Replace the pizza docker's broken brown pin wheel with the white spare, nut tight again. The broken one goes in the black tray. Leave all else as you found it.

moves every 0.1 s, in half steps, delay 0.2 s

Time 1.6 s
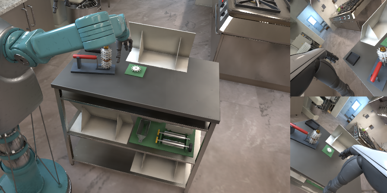C540 R490650499500600500534500594096t515488623i521606624m504606625e474578408 L403630572500600500466500406096t515512623i521394624m504394625e325605547

hold
R500506500e503512498 L500504500e503512501
R500518500e507534496 L500518500e508538502
R501532502e507554493 L501534502e515564505
R501546502e507562496 L501548502e516580507
R501556502e506562498 L501558502e515586505
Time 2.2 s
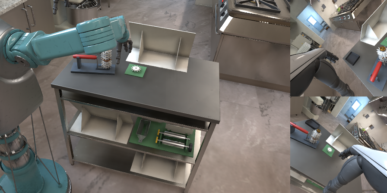C540 R490654499500600500534500594096t515488623i521606624m504606625e475584407 L403633572500600500466500406096t515512623i521394624m504394625e326612548

R500552500e506556501 L501554502e513578506
R500546500e503548501 L500546500e512566504
R500540500e501540502 L500540500e510556505
R500536500e498536501 L500536500498500501500e510552505
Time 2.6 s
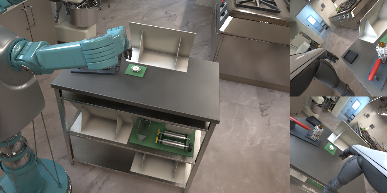C540 R490665499500600500534500594096t515488623i521606624m504606625e476596407 L403644573500600500466500406096t515512623i521394624m504394625e329628549

R500536500e497536502 L500536500e513554506
R499540498e498540501 L500540500e515562505
R499538498e497540499 L500538500e514564503
R500530500e494536499 L499530498e517558504
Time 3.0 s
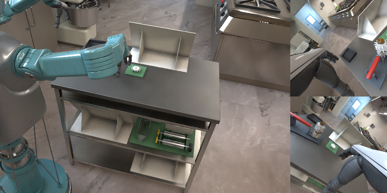C540 R490673499500600500534500594096t515488623i521606624m504606625e476604407 L403653573500600499466499406096t515512623i521394624m504394625e331640550

R499518498e493528497 L500516496502500499500e519546500
Re495516496 Le515526498
hold
R500500500
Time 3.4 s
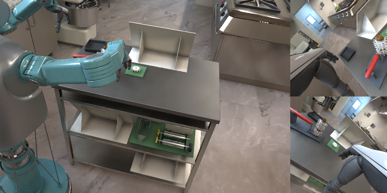C540 R490677499500600500534500594096t515488623i521606624m504606625e475610406 L403656572500600500466500406096t515512623i521394624m504394625e334650550

hold
hold
hold
hold
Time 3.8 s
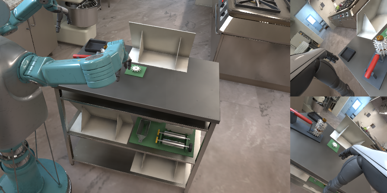C540 R490677499500600500534500594096t515488623i521606624m504606625e475610407 L403657572500600500466500406096t515512623i521394624m504394625e335650550

Li501500500m501500500
Li502500500
Li502500500m502500500
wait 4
L477498501501512502500t500498501i501506501m500503500e470500512
L449496501501524502500t500492501i501511501m500508500e434500527
L415496504500532500500t500488501i500514501m500512500e393496537
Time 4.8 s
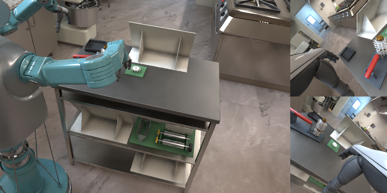C540 R490677499500600500534500594096t515488623i521606624m504606625e475610407 L403657572500600500465500406096t515512623i523395624m506394625e333650551

L393498506498536501500t500487501i500512500m500512500e361488535
L380496505498540501500i500511500m500512500e338476524
L376498502497544499500t500495499i500511500m500512500e332480507
L375500503497546499500t500497498i500510500m500512500
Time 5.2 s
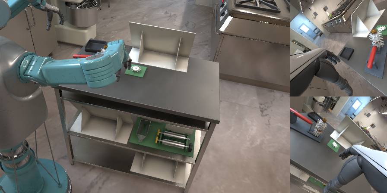C540 R490677499500600500534500594096t515488623i521606624m504606625e475610407 L384656573500600501444501417075t515499627i524411626m506407625e306648558

L375502503498546501500t500493499i500505500m500510500
L376504505498546501500t500490500i500504500m500505500
L376508505498544501500t500499500i500501500m500501500
L376514505498542501500t500486499i499509499m500508498
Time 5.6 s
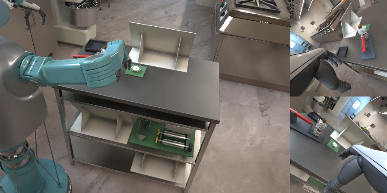C540 R490677499500600500534500594096t515488623i521606624m504606625e475610407 L358656573500600501420500440056t515492624i524421626m506421625e276650553

L383522505498540501500t500499500i500501500m500501500
L411532504500534500500t500495500i500499500
L440536502500528500500m500497501
L469526500498518501500t500499500
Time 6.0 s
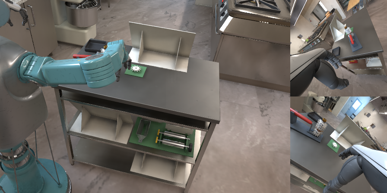C540 R490677499500600500534500594096t515488623i521606624m504606625e475610407 L334660574500600501406500466044t515484624i523426625m506425625e256653541

L489510502
hold
hold
hold
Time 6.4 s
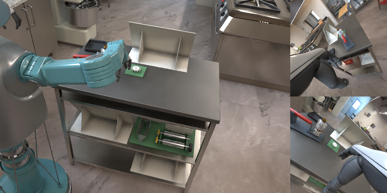C540 R490677499500600500534500594096t515488623i521606624m504606625e475610407 L328664575500600500403500476046t515484624i524423625m506423625e254654539

B501499497
B504498489
B508495478
B512492466
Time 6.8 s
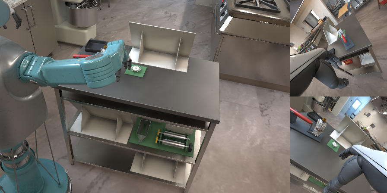C540 R491677498500600500535500594096t515488623i521606624m504606625e475610405 L330664575500600500403500477046t515484624i524423625m506423625e255654541

B515489455
B518487446
B521485438
B523484431
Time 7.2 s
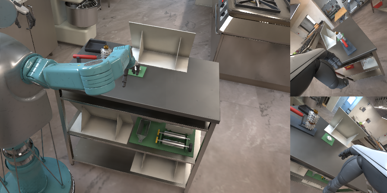C540 R503677484500600500547500588096t515488623i521606624m504606625e475610394 L354664581500600500401500490046t515484624i524423625m506423625e275654557

B524482427
B525481424
B525481423
B525482424
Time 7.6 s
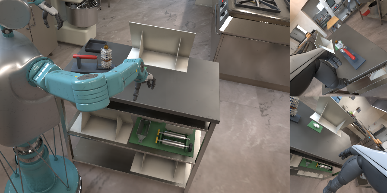C540 R519677457500600500565500576096t515488623i521606624m504606625e472610375 L395664585500600500401500512046t515484624i524423625m506423625e313654578

B524482427
B522483432
B520485438
B518488446
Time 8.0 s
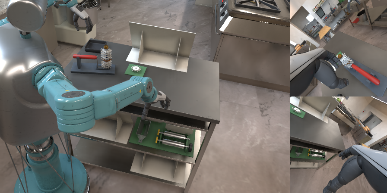C540 R528677426500600500580500559096t515488623i521606624m504606625e464610357 L436664579500600500406500534046t515484624i524423625m506423625e354654591

B515490456
B512492466
B508495477
B503498489
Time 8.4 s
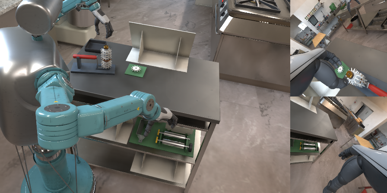C540 R531677406500600500588500547096t515488623i521606624m504606625e458610347 L461664570500600500412500547046t515484624i524423625m506423625e382654594

hold
hold
hold
hold
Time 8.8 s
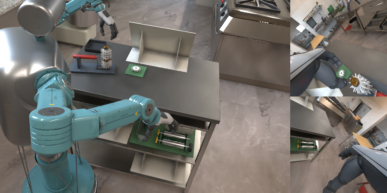C540 R530677404500600500589500546096t515488623i521606624m504606625e457610346 L464664569500600500412500548046t515484624i524423625m506423625e385654594

L498506501500530500500
L496512505500560500500
L497518507500582500500
L496520505500592500500
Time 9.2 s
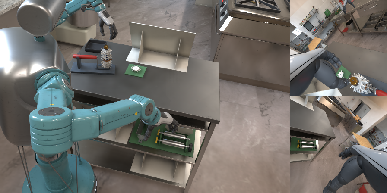C540 R530677404500600500589500546096t515488623i521606624m504606625e457610346 L463665569500600500424500565046t515484624i524423625m506423625e388655593

L495520503500602500500e565490490
L495520503500606500500e560464493
L496518505500598500500e553452495
L498514504502586499500e548452493
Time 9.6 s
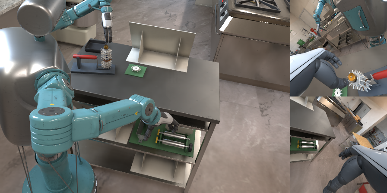C540 R531677404500600500589500546096t515488623i521606624m504606625e457610346 L462669570500600500486501599046t515484624i524423625m506423625e400653591

L498512501502580499500e538440493
L500512500503580501500e536422489
L500512500503580501500e533412484
L498512501500580500500e534412479
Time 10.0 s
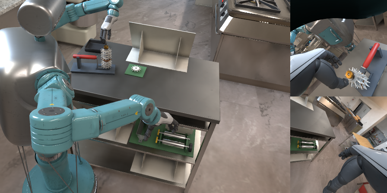C540 R531677404500600500589500546096t515488623i521606624m504606625e457610346 L462672571500600500545500589046t515484624i524423625m506423625e409641590

L497514502500586500500e537418472
Re500500500 L498514504500590500500e536428468
L499512503500584500500e530444469
L500510500500566500500e522468479
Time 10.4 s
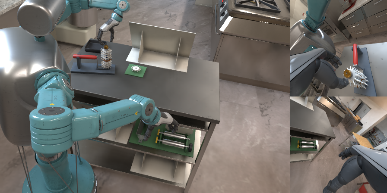C540 R531677404500600500589500546096t515488623i521606624m504606625e457610346 L462675571500600500589500546046t515484624i524423625m506423625e417624584

L500506500500536500500
hold
hold
hold
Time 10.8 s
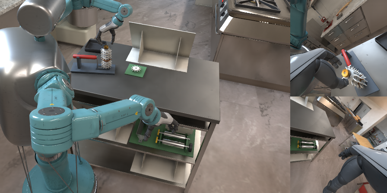C540 R531677404500600500589500546096t515488623i521606624m504606625e457610346 L462676571500600499599500517046t515484624i524423625m506423625e419619582

L496514498t500495500i500504500m500504500
L493526497i500505500m500505500
L494528499t500495500i500505500m500505500
L498522501t501487498i500506499m500506499
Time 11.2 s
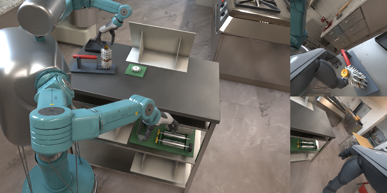C540 R531677404500600500589500546096t515488623i521606624m504606625e457610346 L461679571500600499598500517040t515481625i524426625m506426625e419621582

L500518500t500499500i500501500m500501500
L500514500t500489498i500506499m500506499
Lt499505501i500498501m500499501
Li500498500m500498500
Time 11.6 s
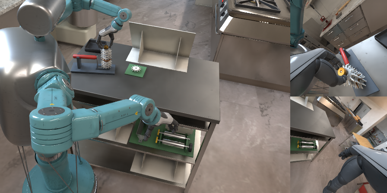C540 R531677404500600500589500546096t515488623i521606624m504606625e457610346 L461683571500600499598500517029t516474624i524430625m506430625e419623583

Lt499507501
Lt500503500i500499500
hold
Lt500493500i500505500m500505500
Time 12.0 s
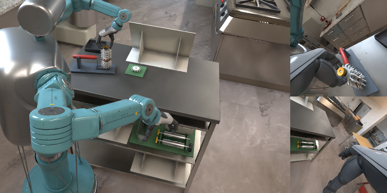C540 R531677404500600500589500546096t515488623i521606624m504606625e457610346 L461683571500600499598500518035t515478624i524428625m506428625e419623583

Li500510500m500511500
Li500505500
Lt500495500i500505500m500505500
Lt501496499
Lt501486496i499507498m500505497
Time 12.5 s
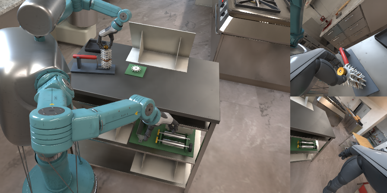C540 R531677404500600500589500546096t515488623i521606624m504606625e457610346 L461683571500600499598500518021t515472625i524436625m506437625e419623583

Lt502477492i498510496m500510495
Lt502482494i499508497m500509496
L500500500500492500500i499508498
L500500500500480500500t501483495
L498500501500464500500m499510496e490498506
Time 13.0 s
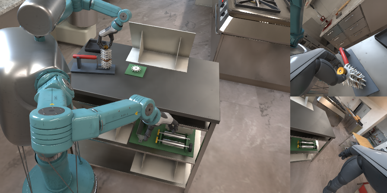C540 R531677404500600500589500546096t515488623i521606624m504606625e457610346 L461683571500600499598500520018t516470624i524438625m507437625e419623583

L498500501502448499500
L500500500502426499500
L500500500500404500500e457508525
L499500503500390500500t504481494i498508497
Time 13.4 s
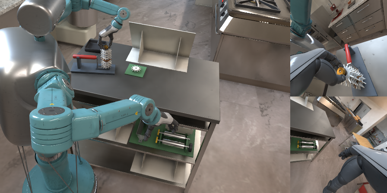C540 R531677404500600500589500546096t515488623i521606624m504606625e457610346 L461683571500600500584500554017t513470624i524438625m506438625e415624585

L498500501500386500500t505481494e421502528
L498500501499384498500t505479493i498509497m500509496
L497500499499384498500t505476492i498511497m500511496
L497500499499384498500t505475491i498512496
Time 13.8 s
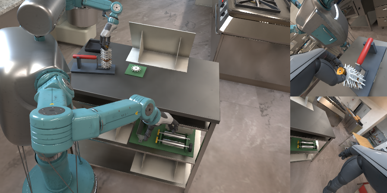C540 R531677404500600500589500546096t515488623i521606624m504606625e457609346 L461683571500600501519499598017t514470624i524438625m506438624e400625591

L497500499500384500500m500511495
L497500499500390500500
L497500499499398498500
L497500499499402498500
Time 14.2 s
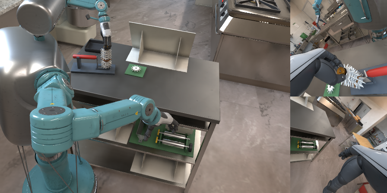C540 R531677404500600500589500546096t515488623i521606624m504606625e457609346 L461683571499600501440499580016t514469624i524438625m506438625e379628594

L496502498500408500500
L498502497502414499500
L499500498502414499500e481516500
L497500499502412499500
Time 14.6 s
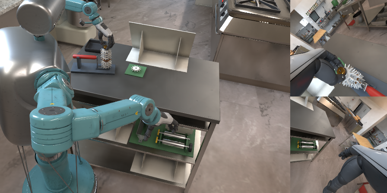C540 R531677404500600500589500546096t515488623i521606624m504606625e457609346 L460683571499600500403499525016t514469624i524438625m506438625e367630593

Re500502500 L500502500503410501500e524506504
L499500498503404501500
L499500498500396500500
L502500499503390501500t506477491i497513495
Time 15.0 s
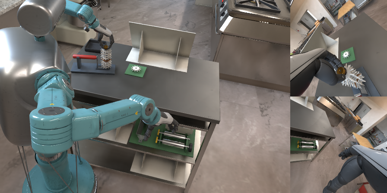C540 R531677404500600500589500546096t515488623i521606624m504606625e457610346 L460683571500600499408499460016t514469624i524438625m506438624e372631594

L502500499503386501500e625452488
L502500499503384501500
L500500500502384503500e619460468
L502500499502384503500e611448454
